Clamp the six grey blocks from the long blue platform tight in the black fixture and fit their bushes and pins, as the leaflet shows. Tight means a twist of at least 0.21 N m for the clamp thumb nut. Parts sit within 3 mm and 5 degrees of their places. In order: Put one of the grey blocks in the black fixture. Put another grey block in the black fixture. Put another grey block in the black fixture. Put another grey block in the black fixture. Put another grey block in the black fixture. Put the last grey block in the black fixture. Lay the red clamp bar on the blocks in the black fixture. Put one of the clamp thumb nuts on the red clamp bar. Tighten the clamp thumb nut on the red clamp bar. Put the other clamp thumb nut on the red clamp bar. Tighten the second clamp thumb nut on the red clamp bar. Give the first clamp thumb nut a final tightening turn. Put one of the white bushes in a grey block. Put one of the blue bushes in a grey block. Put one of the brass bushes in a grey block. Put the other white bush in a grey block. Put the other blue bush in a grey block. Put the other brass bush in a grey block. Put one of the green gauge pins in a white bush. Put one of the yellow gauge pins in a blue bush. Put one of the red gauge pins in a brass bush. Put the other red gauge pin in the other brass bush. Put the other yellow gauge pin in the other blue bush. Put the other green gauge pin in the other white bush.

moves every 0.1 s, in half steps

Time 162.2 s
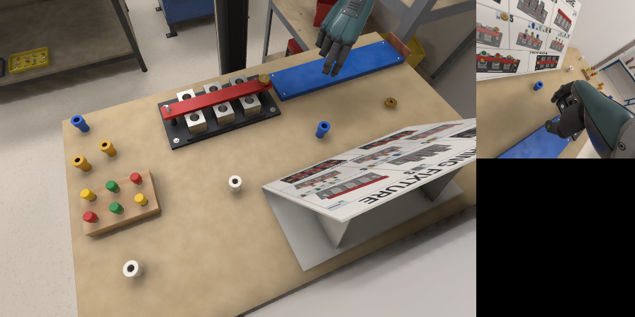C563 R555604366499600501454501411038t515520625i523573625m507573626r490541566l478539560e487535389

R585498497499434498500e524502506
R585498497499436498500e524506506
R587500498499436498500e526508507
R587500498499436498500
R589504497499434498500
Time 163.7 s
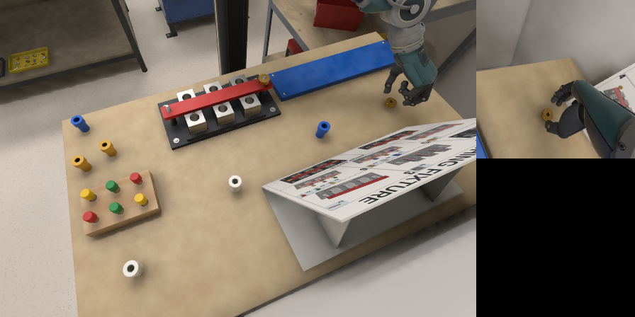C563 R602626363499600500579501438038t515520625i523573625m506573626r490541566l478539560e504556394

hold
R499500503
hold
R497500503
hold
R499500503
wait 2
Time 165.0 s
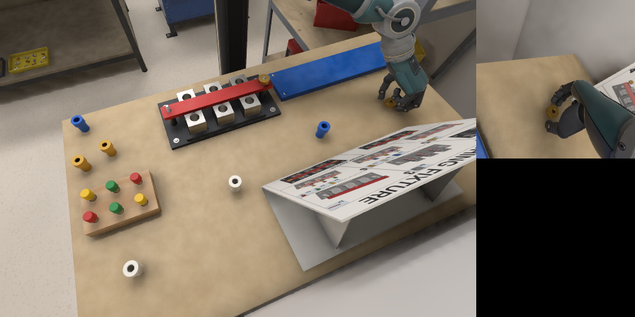C563 R601633363499600501579501438038t515520625i523573625m506573626r490541566l478539560e504560395

R501504502
hold
hold
Rt500506500i500495500m500493500
Rt500512500i500490500m500488500
Rt500504499i500499500m500498499
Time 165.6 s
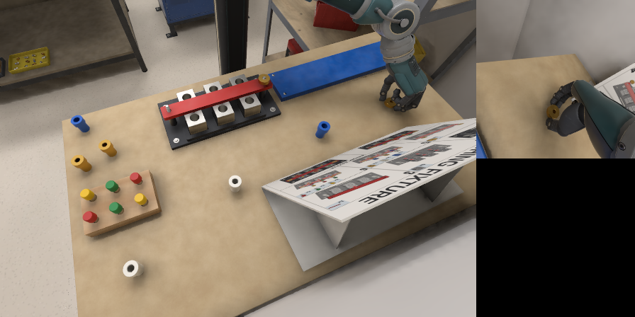C563 R601633363499600500579501438025t515526625i524567625m507566626r490541566l478539560e504560395

Rt501511498i500495499m500495498r500500498l500500498
Rt501516495i499494498m499493496r500500497l501500497
Rt502518495i499491498m499491497
R500486504500498500500t501517495m499491497r500500497l501501497
R497466503500494500500t501513497i499493499m500492498r500500497
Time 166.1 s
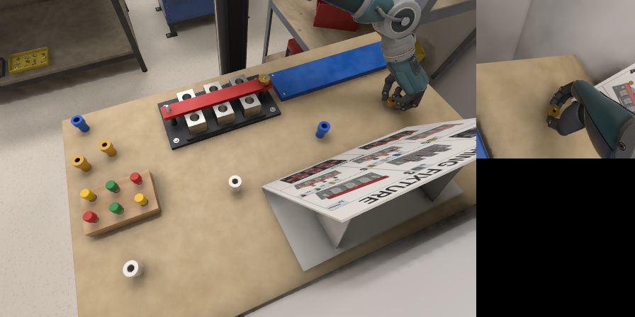C563 R601632364499600501579501439022t515530624i524567625m506566625r490541563l479539557e504560395

R489438500500488500500t500512497l501500498
R478416498500478500500r500500497l500500498
R456412498500468500500t500514496l500500498
R431424495500462500500r500501497l500500498
R412448489500458500500t501516495i499492498m500492497r500501497l500501498
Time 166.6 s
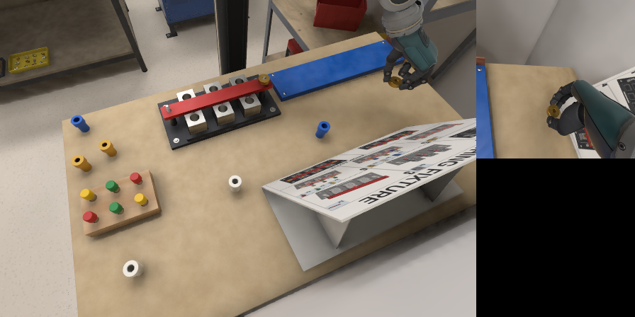C563 R592613362499600500591501458022t515529624i523566625m506566625r490541559l479540553e490551388

R399474488500456500500t501518494i499491497m500491496
R392490489501454502500t501519494m500490496r500501498e404518486
R392498489501450502500l500501499e412522494
R392502489503448501500r500501499e418522500
R392504489503448501500
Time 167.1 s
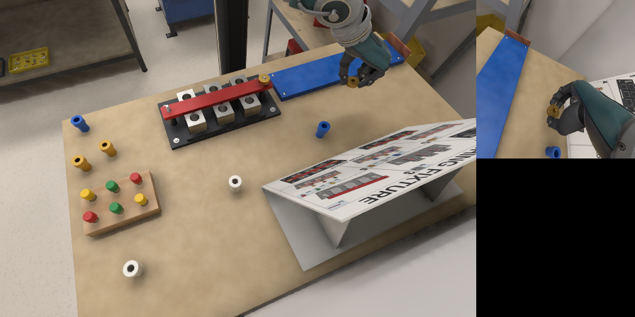C563 R561609358500600499600500506022t515529624i524566625m506566625r490542556l478542551e464555385

R392500489501446502500
R392500489501446502500
R392502489503444501500
R392504489503444501500e472508505
R392502489501444502500e474500506
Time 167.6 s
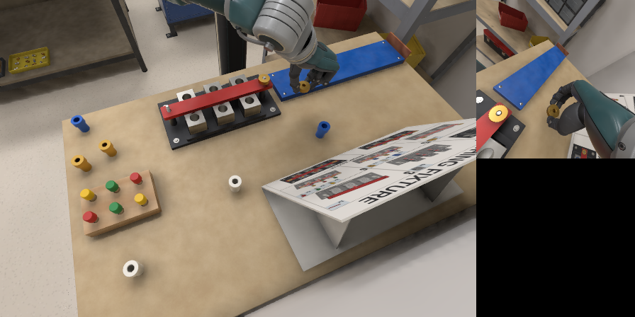C563 R532609354501600499584500554022t515529624i524566625m506566625r490542556l478542551e450559387

R392500489501444502500e484498502
R391502489501444504500e486498503
R391502489501446504500e486496503
R392500489501446504500e490494502
R392500489501448504500e490492502
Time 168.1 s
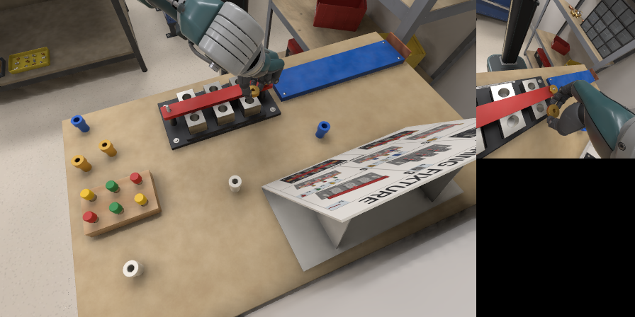C563 R503609350501600499546500589022t515529624i524566625m506566625r490542556l478542551e443558388

R392500489501450504500e488490503
R391500489501452502500
R391500489501454502500e482484503
R391500489501456504500e484478502
R392500489501460504500e483468505
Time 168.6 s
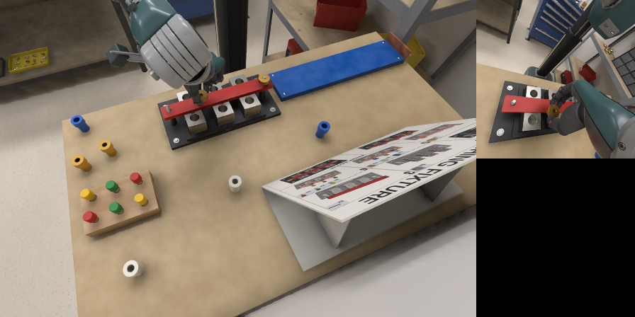C563 R474609346502600500506500600022t515529624i524566625m506566625r490542556l478542551e437554390

R395502490501464504500e483466505
R411504492501470504500e485474506
R436506495501478502500e493490503
R463506498499488503500
R486504501t501516495i499493498m500492497r499501500
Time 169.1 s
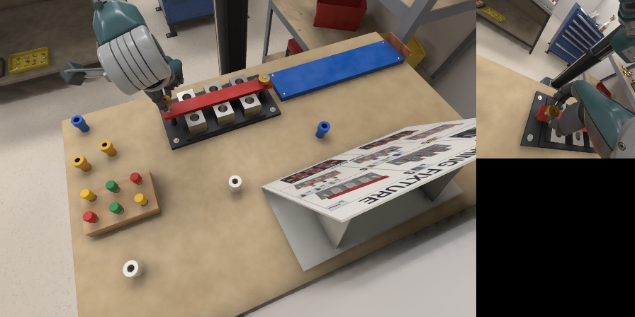C563 R456611344501600501485500599022t515529624i524566625m506566625r490542556l478542551e432548392

Rt501512496i499494498m500493497
hold
hold
Rt501513497i499495499m500494498
hold
R504496505
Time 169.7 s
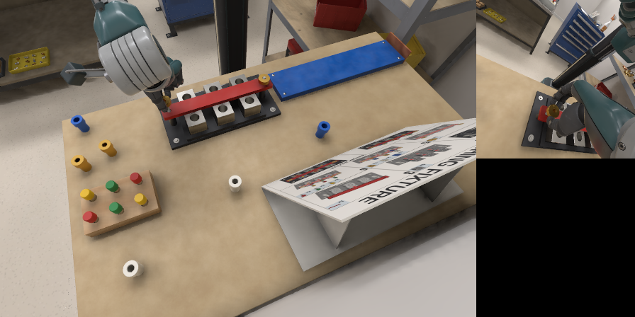C563 R456611344500600501485500599022t515529624i524566625m507566625r490543556l478542551e432548392

hold
hold
hold
R501500504
R500504504
R500508506
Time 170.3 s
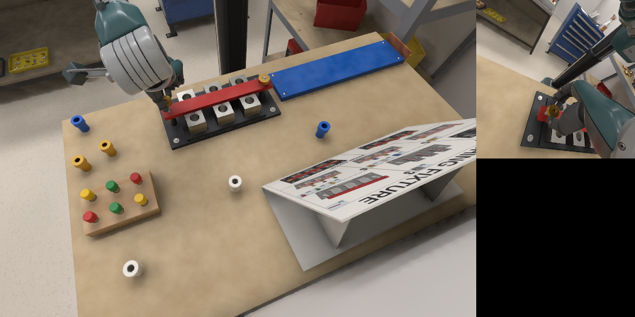C563 R456611344500600501485500599022t515529624i524566625m507566625r490543556l478542551e432549392

R502506506
R502504506
R502504506
R502504506
R501506504
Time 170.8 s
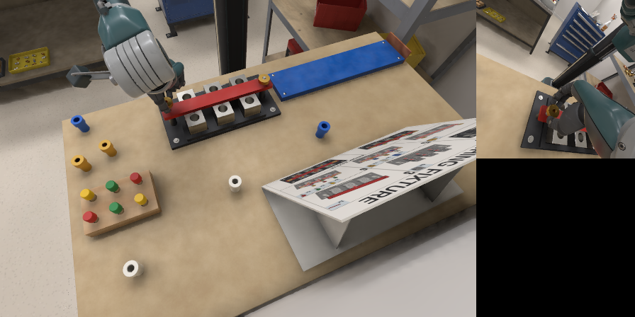C563 R456613345500600501485500599022t515529624i524566625m507566625r490543556l478542551e432549392

R501506502
R501508502
R501508504
R501508504
R501504504
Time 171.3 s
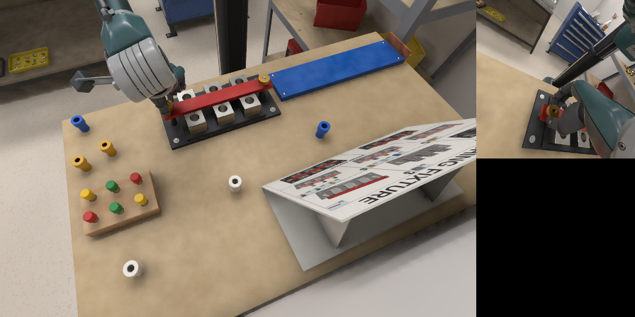C563 R456616345500600501485500599022t515529624i524566625m507566625r490543556l478542551e432551392

hold
hold
R501498502500534500500t501514496i499494498
R503498501500570500500
R503498501500592500500i499493498e473506513
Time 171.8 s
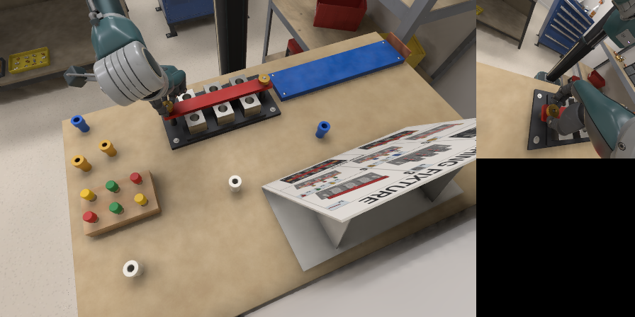C563 R456616344500600501511499599022t515529624i524566625m507566625r490543556l478542551e431552393

R501498502499604498500
R501498502497608499500
R503498501497610499500t500514496e420500549
R503498501499610498500t500515495m499492497
R503498503499610498500t500517495i498491498
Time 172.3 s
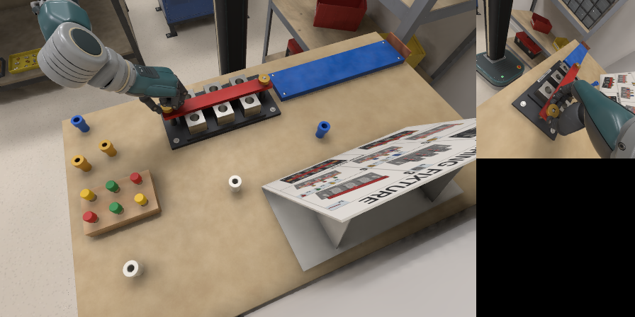C563 R456616344500600501589500545022t516529624i524566625m507566625r490543556l478542551e411552405

R503498503497610499500t500514496i498493498m500493498
R504498500497608499500m500494498
R504498500499598498500
R504500500499586498500
R504500499497580499500t500519494i499493498m500494497
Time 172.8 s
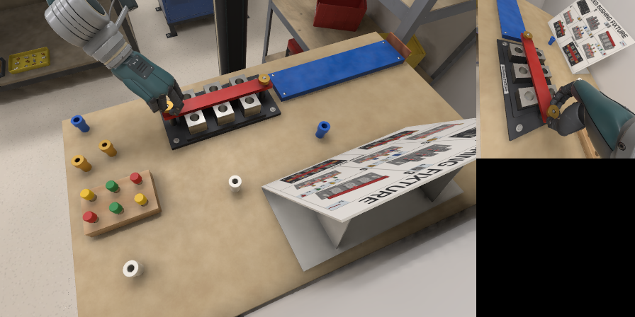C563 R456616345500600501589501455022t515527624i523565624m506565625r490543556l478542551e395550422

R504500499497574499500t501522493i499493498m500493497
R504500500499570498500t501523492i499492498
R504500499500568500500
R504500499500570500500i499493498
R504500499500572500500
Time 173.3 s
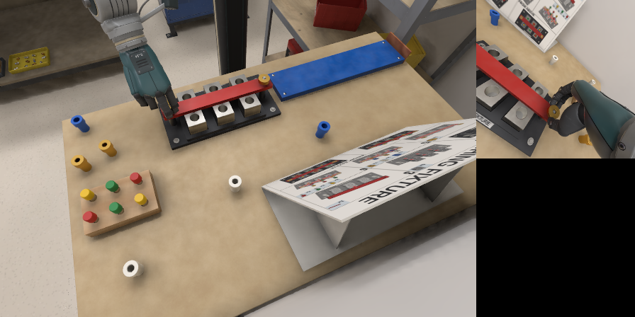C563 R456616345501600501548501412022t513528624i523564624m507565624r490543556l478542551e392550427

R503500497498576501500t505522493m499492497
R503498497499586503500
R503498497501596502500
R502500495500604500500
R501498497501610502500
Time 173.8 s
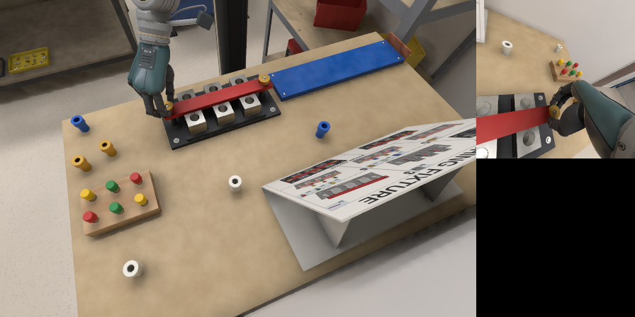C563 R456617345502600501462501408022t512528624i523564624m506565624r490543556l478542551e399552417

R501498497501612502500t506523493m500491497e575482417
R501498497501610502500
R499496498501610504500
R499498498503610501500e573512445
R499498498503602501500
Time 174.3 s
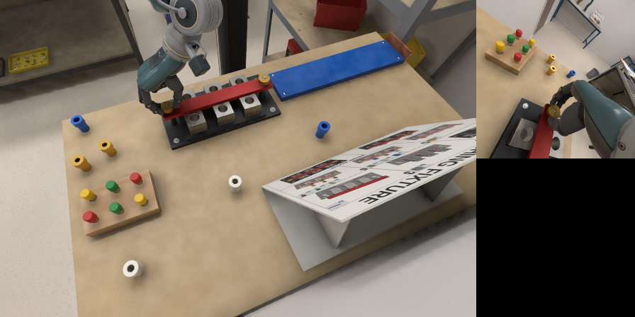C563 R456617345502600500403501474021t513529624i524565624m506566625r490543556l478542551e418551400

R500498500503586501500e553502466
R502498499503554501500t507521493i498492498m500489496
hold
hold
R501498502499500498500
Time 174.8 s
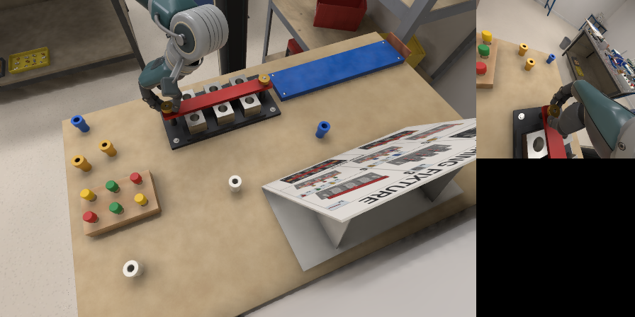C563 R456616344501600500403501525022t514530624i523566625m506567625r490543556l478542551e425552395

hold
hold
hold
R501498502501500502500t503518494m500490496
Rt501508498i500496499m500496499
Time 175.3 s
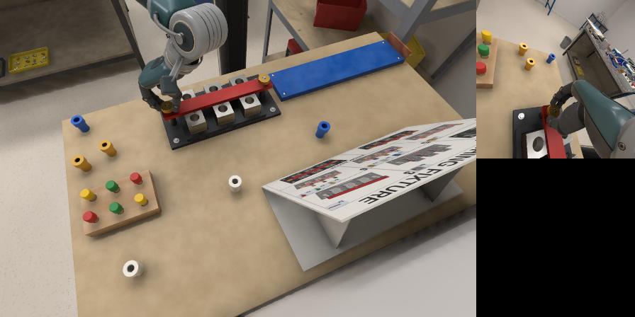C563 R456616345502600500403502525022t515530624i523566625m506566625r490543556l478542551e424552396

Rt500499500i500501500m500501500
hold
Rt500498500i500502500m500502500
Rt500498500i500502500m500502500
Rt500496500i500504500m500504500
Rt500494500i500505500m501505500r500498503l501498502
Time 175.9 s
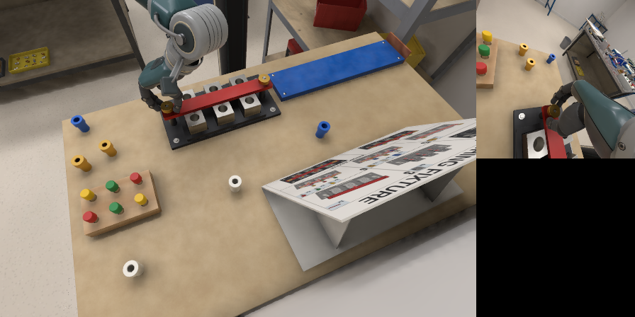C563 R456616344502600500403502525030t515525624i523571625m505571625r490543556l478542551e425552396

Ri500503500r501497504l501498505
Rm501501500r500498507l500499504
Rl500499503
R501498502501476502500r500500504l500500502
R500496500501442502500
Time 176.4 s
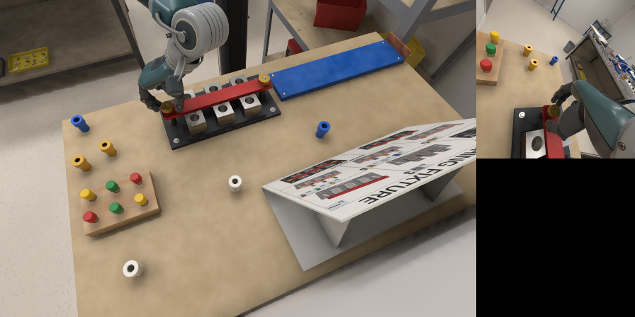C563 R456616344501600500402501519036t515521624i523573625m507573625r490540563l478539556e424551396

R500496500501416502500r500500502l501500502
R501496502500400500500r500500502e442488538
R501498504498394501500l500500502
R501498504498392501500l500500502
R501498504500390500500
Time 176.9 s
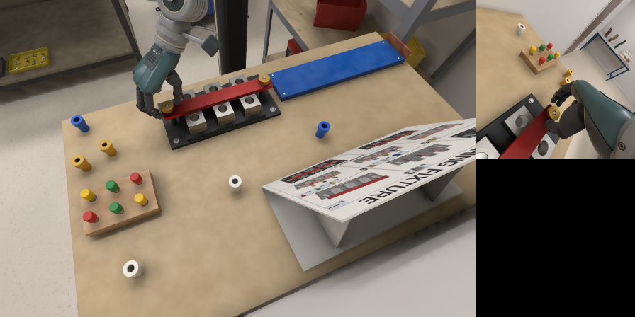C563 R456616344500600501425501434037t515521624i523573625m507573625r490540566l478539559e408549407

R501498504500390500500
R501500504497394499500
R501500504499398498500
R501498502499406498500
R501498502499418498500
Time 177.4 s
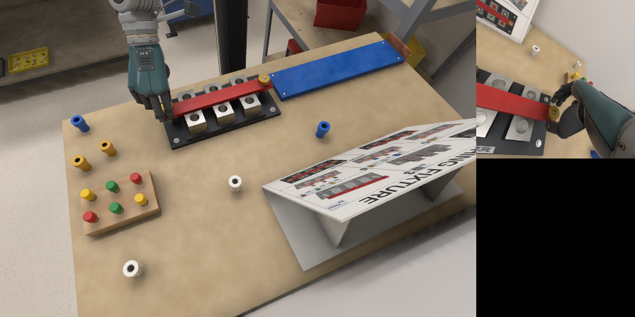C563 R456616344499600501520501402037t515521624i523573625m507573625r490540566l479539560e394550424

R501498502499426498500
R500498500499430498500
R500498500499432498500
R501496502499432498500
R501496502500430500500e511496479
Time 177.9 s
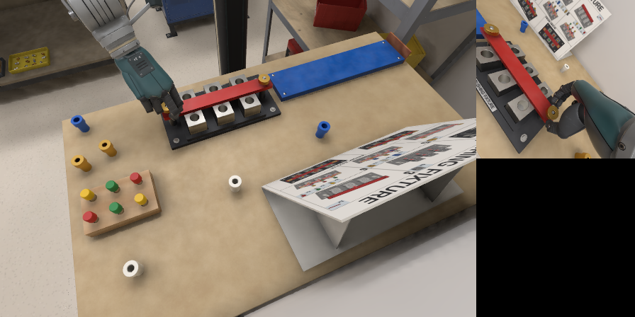C563 R456616344500600501571501429037t515521624i523573625m507573625r490540566l479539560e393550426

R501498502500426500500
R501498502500420500500
R501498504500410500500
R503498503500400500500
R503498503500392500500
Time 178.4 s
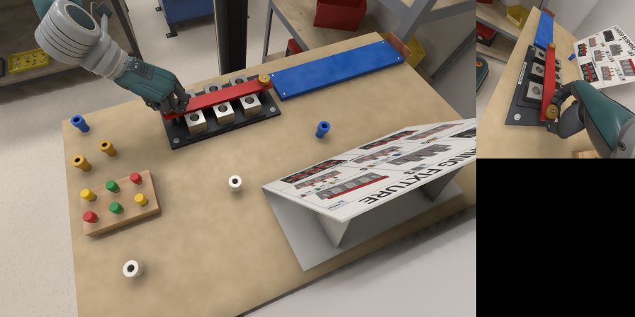C563 R456616344500600500599500511037t515521624i523573625m507573625r490540566l479539560e402552414

R501498504500390500500e582506418
R501498504500390500500
R501496502501390502500e595496430
R500500504501390504500
R499496503500390504500
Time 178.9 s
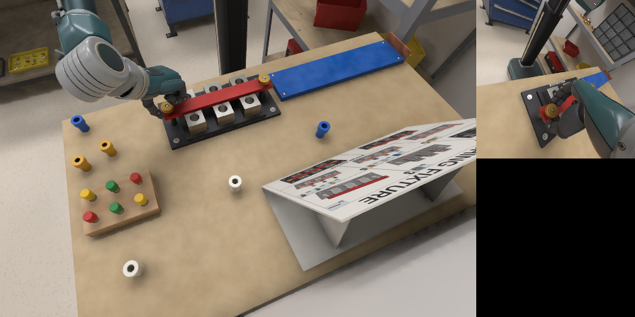C563 R457616344502600500551499586037t515521624i523573625m507573625r490540566l479539560e424552396

R500498504500398504500
R499498503501408502500e549492477
R499500503501436502500
R501498502499472503500
hold
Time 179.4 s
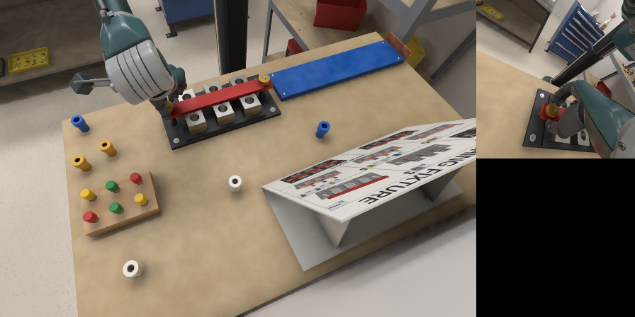C563 R456616344501600501487499599037t515521624i523573625m507573625r490540566l479539560e433551391

hold
R500498504501500502500
R500498506501498502500
R500498506
hold
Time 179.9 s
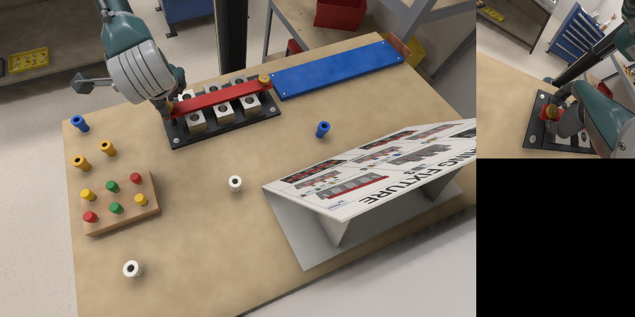C563 R456616344500600501486499599037t515521624i523573625m507573625r490540566l479539560e433550392

R500498504
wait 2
Rt500502500i501498500m500497500
Rt500507500i501493500m500492500
Rt500502500i500497500m500498500
Rt501506499i499498500m500497499r500500499l500500499
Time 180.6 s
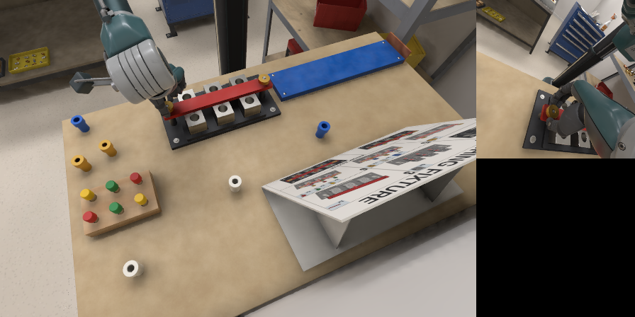C563 R456616344500600501486499599028t515525624i524568625m507569625r490540566l479539560e433550392

Rt501513497i499495499m499494498r500500497l500500497
Rt502522494i499490498m499489497l501500497
Rm499490497r500500497
Rt502520494i499490498m500490497r500500497l501501498
R501498504500506500500i499490497m500490496l501501498
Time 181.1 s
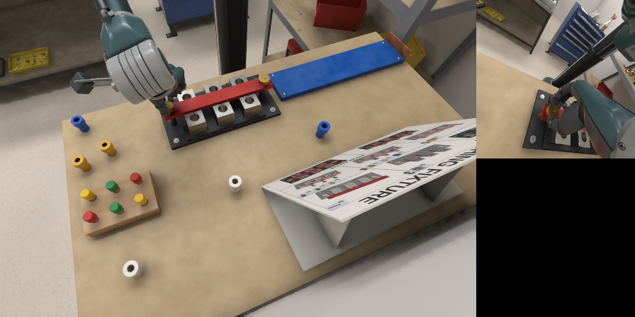C563 R456616344500600501486499599022t515529624i524566625m506566625r490540562l479540556e433550392

R501498504500534500500t502520493r500500497l500500498
R500500506498566501500r500500497l500500498
R500500506498590501500e465506514
R502498506500604500500r500501497l500501498
R502498506499610498500
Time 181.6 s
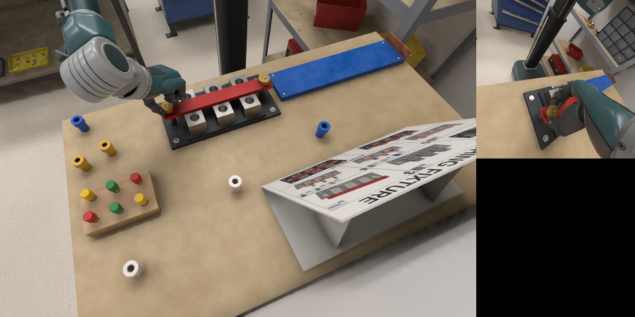C563 R456616345500600501556499583022t515529624i524566625m506565624r490541558l479541553e425552396

R502500506497610499500e419500551
R502498506497610499500t502521493i498492498m500491497r500501499l500501498
R503498503499610498500
R503500503499610498500
R503500503497608499500r499501499
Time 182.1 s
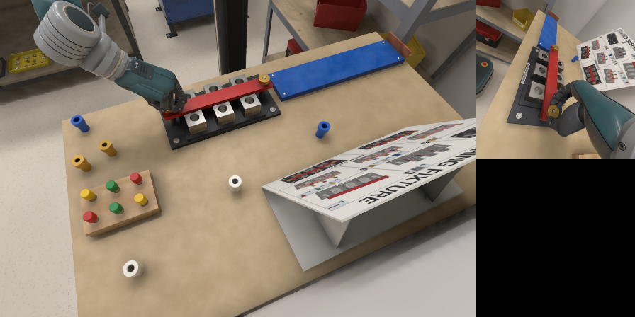C563 R456616345499600502600501496022t515529624i523566625m506566624r490542557l478542551e403551413

R503500503497598499500
R503500503497588499500
R503500503498580501500
R503500503499574498500
R503500503499570498500
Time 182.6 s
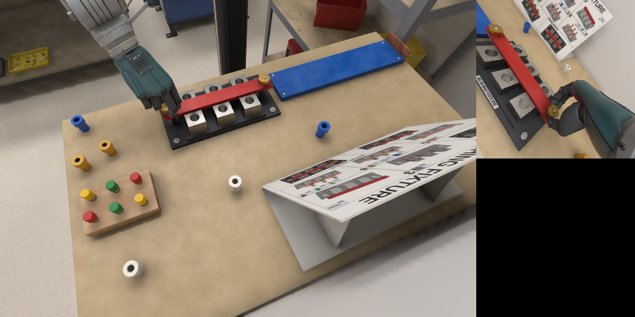C563 R456616345500600501573501431022t515529624i523566625m506566625r490542556l478542551e393550426

R503500503500568500500
R505500502500570500500
R503500501500572500500
R503500501500576500500
R503500501500586500500
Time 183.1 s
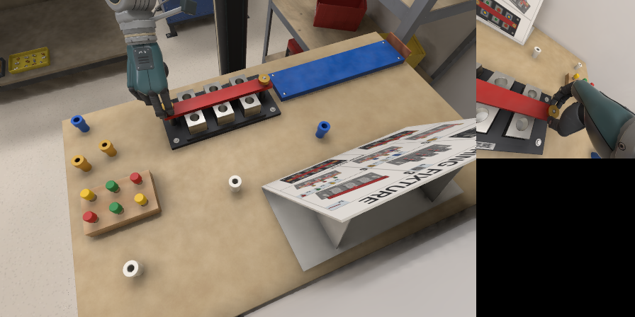C563 R456616345501600501507501400022t514529623i523566625m506566625r490542556l478542551e393550425

R502500499501596502500
R502500499501604502500
R500500500501610502500
R500500500501612502500t504521493r500501500
R500500500501612502500
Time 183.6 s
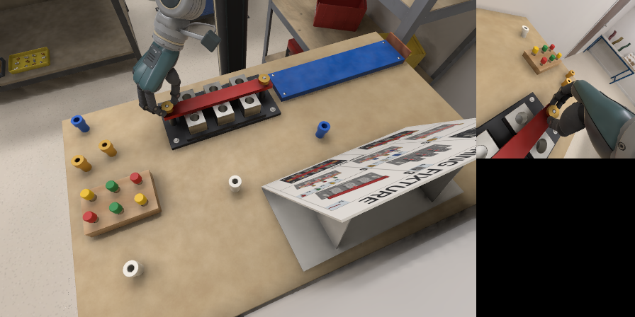C563 R456616345501600500421501438022t514529623i523566625m506566625r490543556l478542551e406553409

R500500500503610501500e578472431
R499500503503610501500
R499498503503602503500
R499500503503586501500e553506466
R499498503503554501500
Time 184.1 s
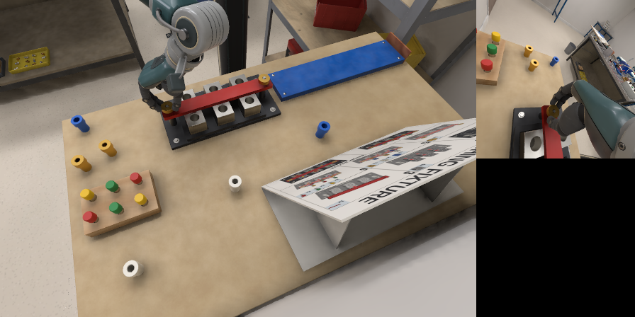C563 R456616345501600500402501521022t514529623i523566625m506566625r490543556l478542551e423551396

hold
hold
Rt504517495i499493498m500492497
Rt501507498i500497499m500497499
Rt500499500i500501500m500501500
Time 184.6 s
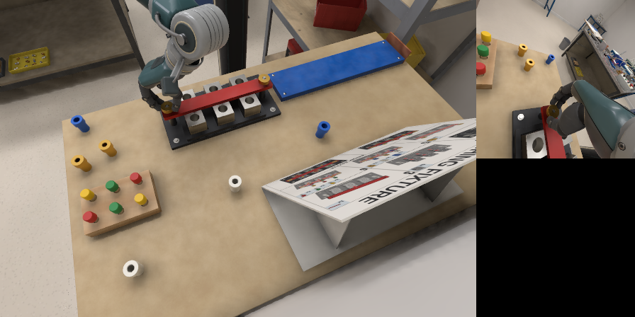C563 R456616345500600500403500525023t515528624i524566625m506566625r490543556l478542551e425551395

Ri500501500
Rt500499500i500502500m500502500
Rt500499500i500503500m500503500
Rt500495500i500505500m500505500r500500501l500500501
Rt500494500r500498503l500499504
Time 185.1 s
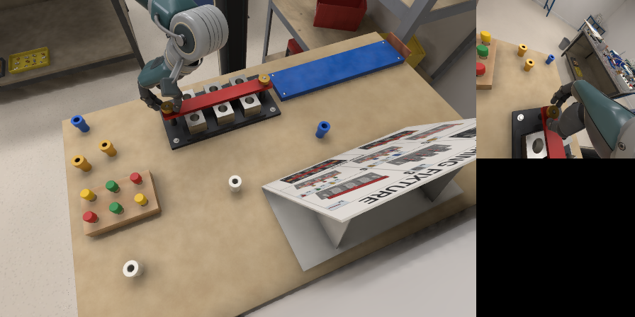C563 R456616345500600501403500525032t514524624i523571625m506571625r490543557l478542551e425551395

Rt501495500r500497504l501497504
Rt501498500r500499505l500499504
R501498504500498500500r500499503
R501498504500470500500r500500502l500500502
R501498504500436500500r500500502l501500502
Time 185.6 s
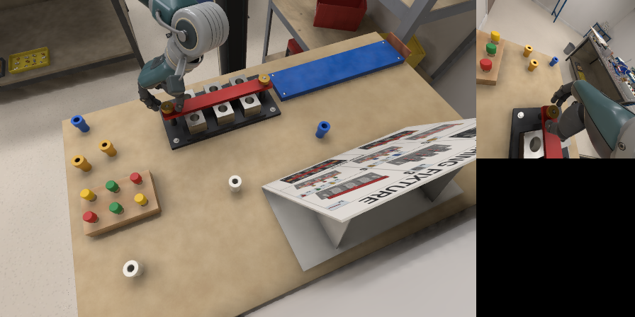C563 R456616345500600501401500510037t515520624i523572625m506572625r490540562l478540556e424551396

R501498504500412500500r500500502e452486530
R501498502500398500500r500500502l501500502
R501498502498392501500r500500502l500500502
R501500504497392499500r500500502
R501500504499392498500
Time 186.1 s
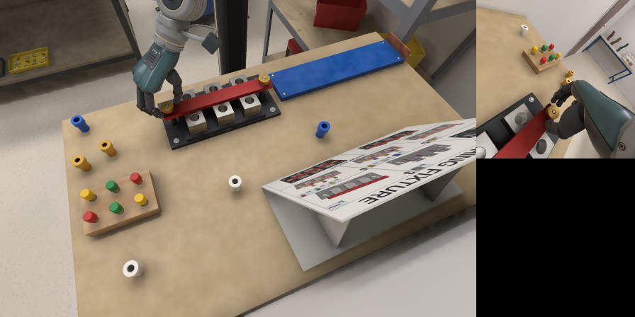C563 R456616345500600501427501431037t515520624i523572625m506572625r490541565l478540559e407549408

R501498504500392500500i500501500l501499501
R501498504500394500500
R501498502499398498500
R501498502499408498500
R501498502499420498500
